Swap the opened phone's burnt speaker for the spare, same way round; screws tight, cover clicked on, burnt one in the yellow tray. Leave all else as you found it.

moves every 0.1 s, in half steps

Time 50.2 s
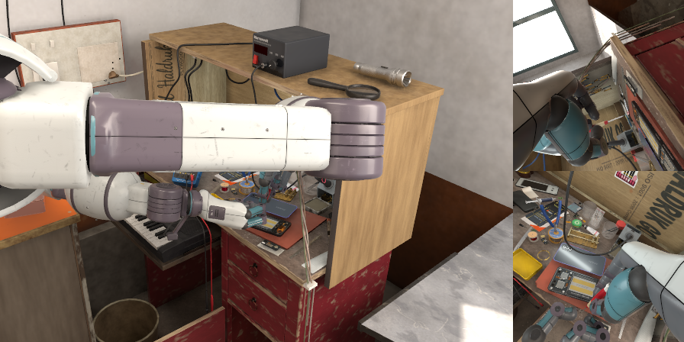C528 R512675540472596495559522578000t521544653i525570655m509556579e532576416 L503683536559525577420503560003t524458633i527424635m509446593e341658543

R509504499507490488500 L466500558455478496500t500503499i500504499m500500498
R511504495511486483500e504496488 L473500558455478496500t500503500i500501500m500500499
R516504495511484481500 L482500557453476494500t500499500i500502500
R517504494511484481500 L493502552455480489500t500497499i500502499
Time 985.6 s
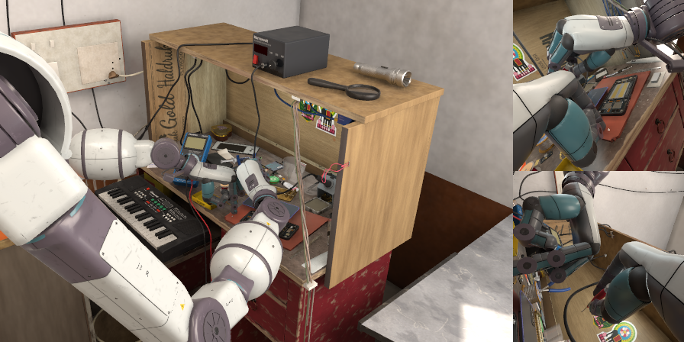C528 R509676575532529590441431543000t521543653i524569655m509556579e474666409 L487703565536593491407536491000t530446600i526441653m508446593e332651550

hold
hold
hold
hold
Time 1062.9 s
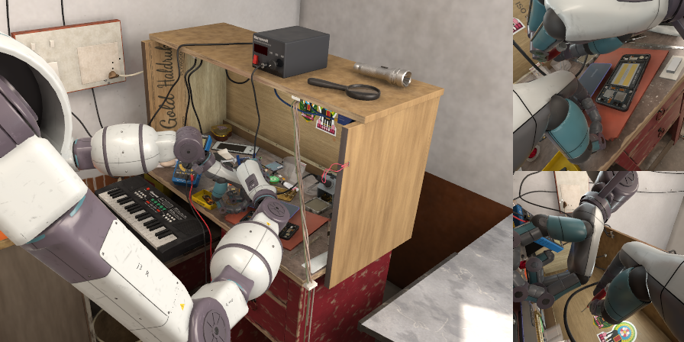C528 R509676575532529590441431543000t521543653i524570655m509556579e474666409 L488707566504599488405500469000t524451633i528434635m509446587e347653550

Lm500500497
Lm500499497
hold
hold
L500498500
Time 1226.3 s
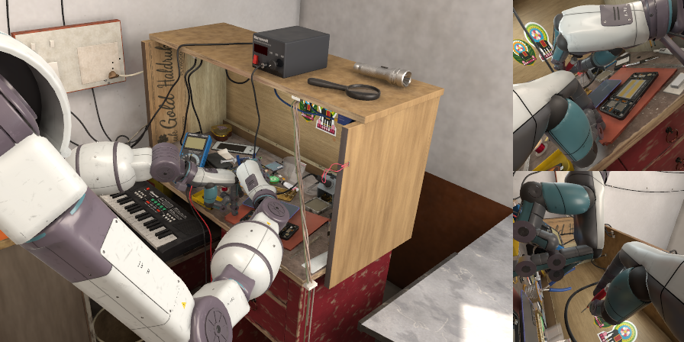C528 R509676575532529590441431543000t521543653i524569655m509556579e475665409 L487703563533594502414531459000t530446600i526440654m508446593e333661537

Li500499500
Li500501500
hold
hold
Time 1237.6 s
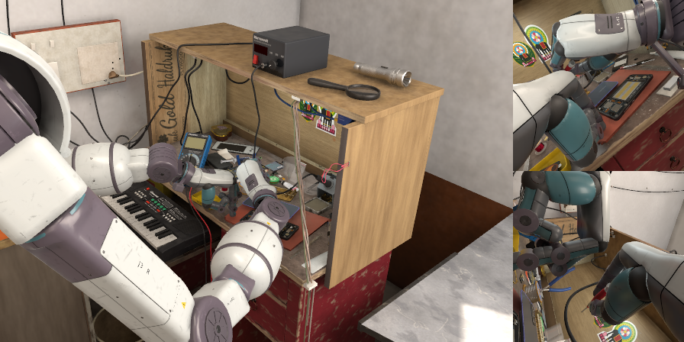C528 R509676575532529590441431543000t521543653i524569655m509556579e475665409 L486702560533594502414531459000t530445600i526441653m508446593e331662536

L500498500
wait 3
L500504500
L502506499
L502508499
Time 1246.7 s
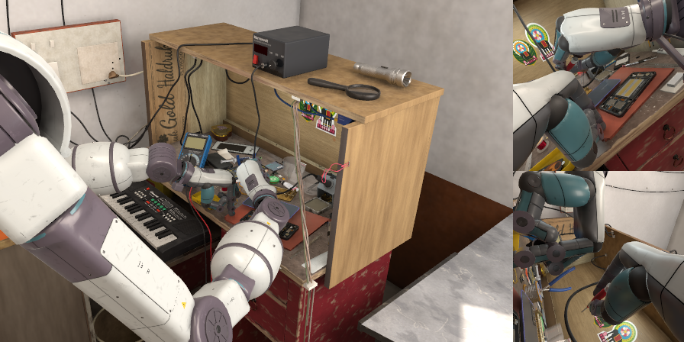C528 R509676575532529590441431543000t521543653i524569655m509556579e475665409 L485703562533594502414531459000t530446600i526441653m508446593e331661537

hold
hold
hold
hold
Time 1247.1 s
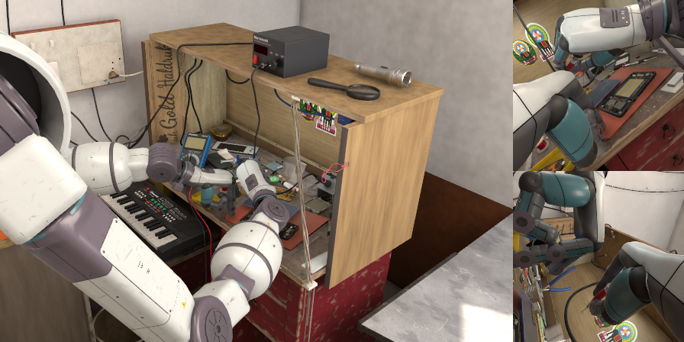C528 R509676575532529590441431543000t521543653i524569655m509556579e475665409 L485703562533594502414531459000t530446600i526441653m508446593e331661537

hold
hold
hold
Rt502509498 L500498500
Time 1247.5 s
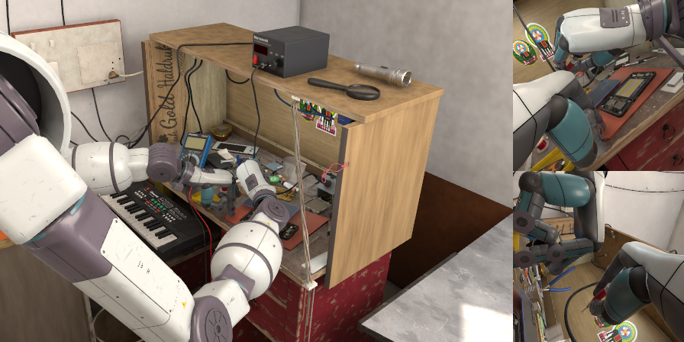C528 R509676575532529590441431543000t522543653i524569655m509556579e475665409 L485703562533594502414531459000t530446600i526441653m508446593e331661537

L502494499
L505490497
L507488496
L505492497
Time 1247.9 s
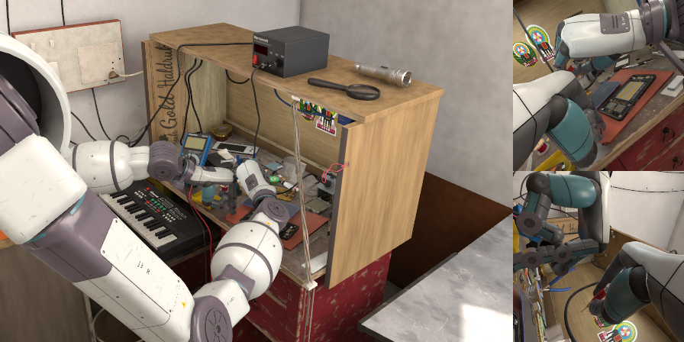C528 R509676575532529590441431543000t522542653i524569655m509556579e475665409 L486701561533594502414531459000t530446600i526441653m508446593e332661537

hold
hold
hold
hold
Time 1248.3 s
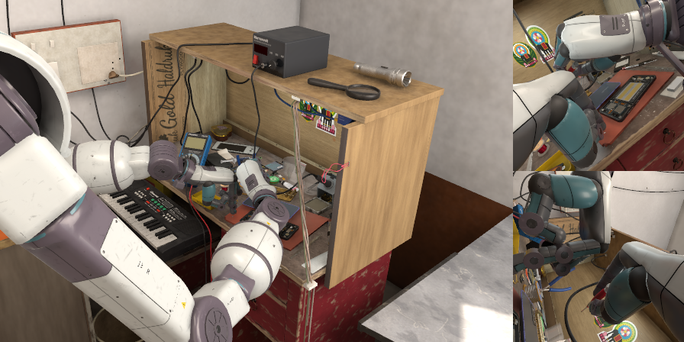C528 R509676575532529590441431543000t522542653i524569655m509556579e475665409 L486701561533594502414531459000t530446600i526441653m508446593e332661537

hold
hold
hold
hold
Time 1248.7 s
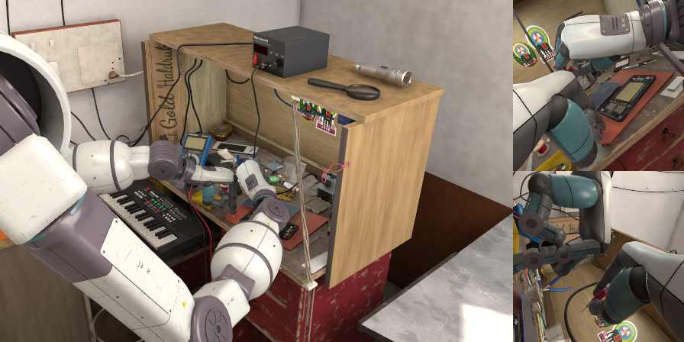C528 R509676575532529590441431543000t522542653i524569655m509556579e475665409 L486701561533594502414531459000t530446600i526441653m508446593e332661537

hold
hold
hold
hold
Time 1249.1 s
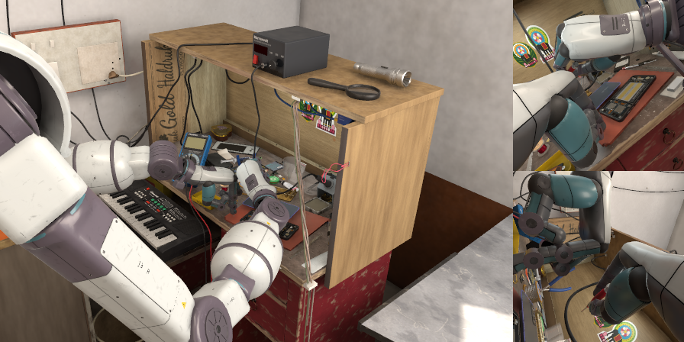C528 R509676575532529590441431543000t522542653i524569655m509556579e475665409 L486701561533594502414531459000t530446600i526441653m508446593e332661537

hold
hold
hold
hold
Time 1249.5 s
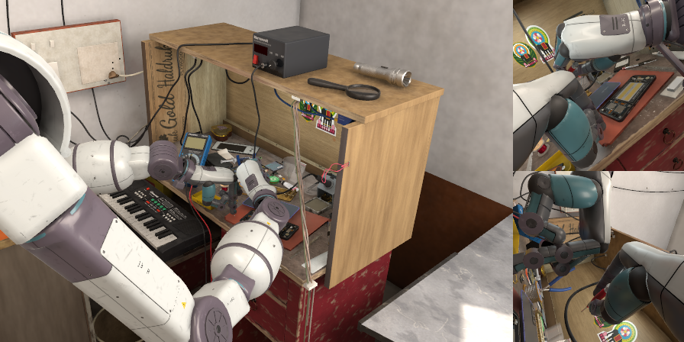C528 R509676575532529590441431543000t522542653i524569655m509556579e475665409 L486701561533594502414531459000t530446600i526441653m508446593e332661537

hold
hold
hold
hold
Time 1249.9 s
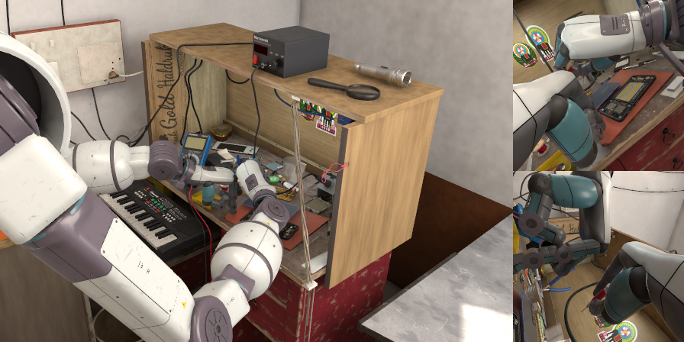C528 R509676575532529590441431543000t522542653i524569655m509556579e475665409 L486701561533594502414531459000t530446600i526441653m508446593e332661537

hold
hold
hold
hold
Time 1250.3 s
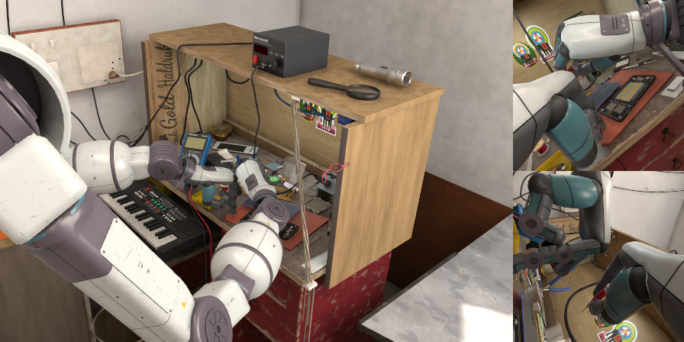C528 R509676575532529590441431543000t522542653i524569655m509556579e475665409 L486701561533594502414531459000t530446600i526441653m508446593e332661537

hold
L496500505
L492502513
L488504518
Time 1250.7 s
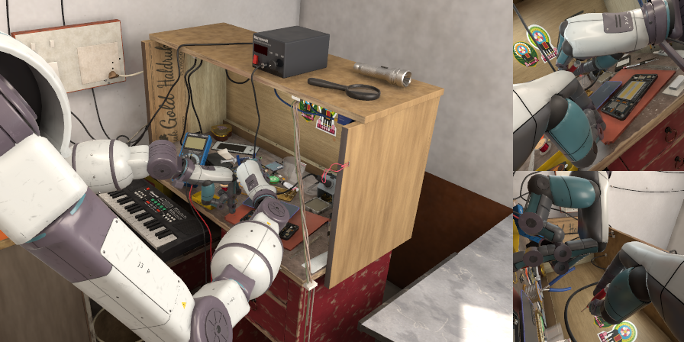C528 R509676575532529590441431543000t522542653i524569655m509556579e475665409 L485701562533594503414531459000t530446600i526441653m508446593e331660537

L489506517
L493504512
hold
hold
hold
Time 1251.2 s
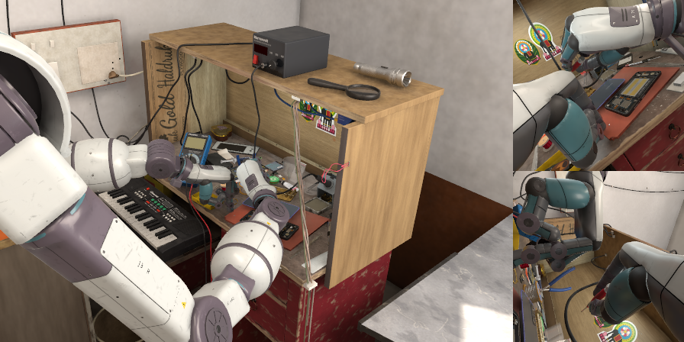C528 R509676575532529590441432543000t522542653i524569655m509556579e475665409 L484701565533594502414531459000t530446600i526441653m508446593e330659539

L501502494500476500500
L501504490500452500500
L500508481500438500500e553590346
L500502488503440501500
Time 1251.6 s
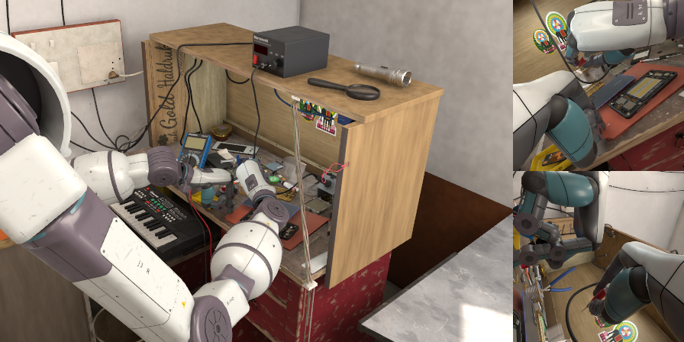C528 R509676575532529590441432543000t522542653i524569655m509556579e475665409 L484702564532594508424530442000t530446600i526441653m508446593e335671520

L499502491503460501500
L499502498
hold
hold
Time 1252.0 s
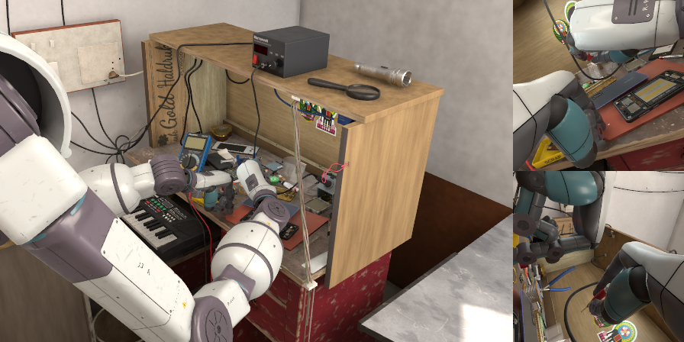C528 R509676575532529590441432543000t522542653i524569655m509556579e475665409 L483702563529594516439531427000t530446600i526441653m508446593e340676508

hold
hold
hold
hold
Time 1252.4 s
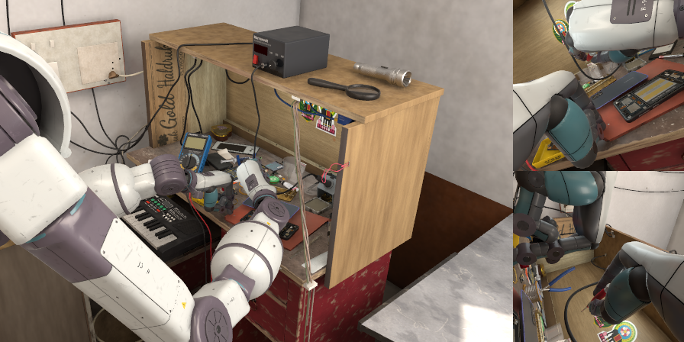C528 R509676575532529590441431543000t522542653i524569655m509556579e475665409 L483702563529594516439531427000t530446600i526441653m508446593e341676508

hold
Rt500510497 L503502501
L506502501
L506502501
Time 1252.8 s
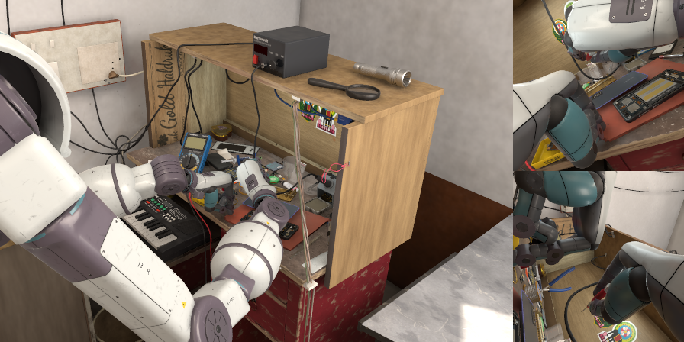C528 R509676575532529590441432543000t521543653i524570655m509556579e475665409 L484703563529594516439531427000t530446600i526441653m508446593e341676508

L504502499
L504502499
hold
hold
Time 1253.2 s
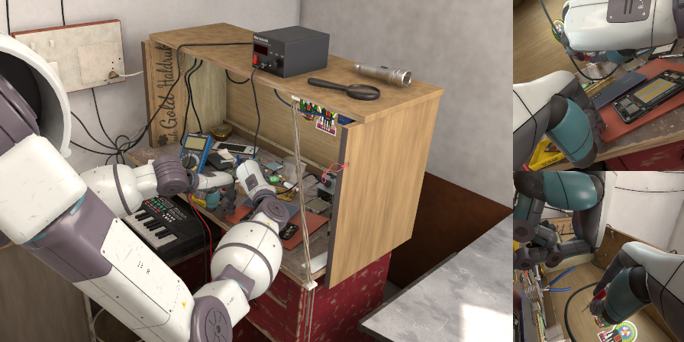C528 R509676575532529590441431543000t521543653i524570655m509556579e475665409 L485703563529594516439531427000t530446600i526441653m508446593e342676508

hold
hold
L502500499
hold
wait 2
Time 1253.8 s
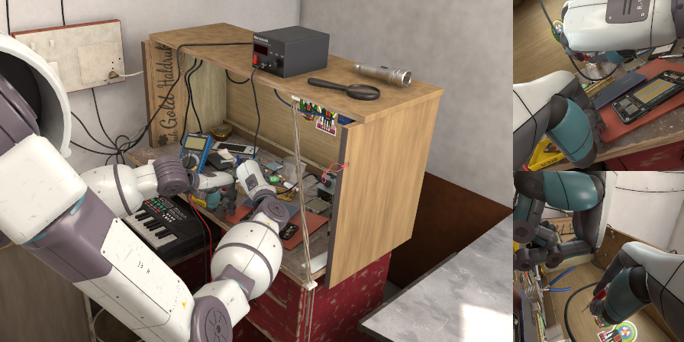C528 R509676575532529590441431543000t521543653i524570655m509556579e475665409 L485703563529594516439531427000t530446600i526441653m508446593e342676508

hold
hold
hold
hold
